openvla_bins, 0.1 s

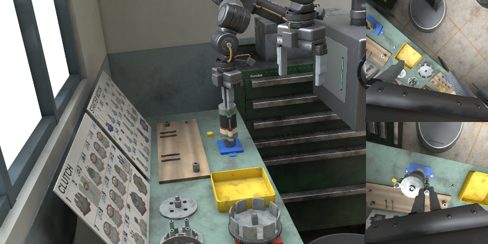R 151 -57 1427, 10 92 38, 46 30 -83, 12. L 286 -115 1051, 10 92 39, 52 28 -80, 110. Base. Camera 1490, -10 -92 -39

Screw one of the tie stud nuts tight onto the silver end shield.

128 128 128 128 128 128 64 128 128 128 128 128 128 255 128 128 128
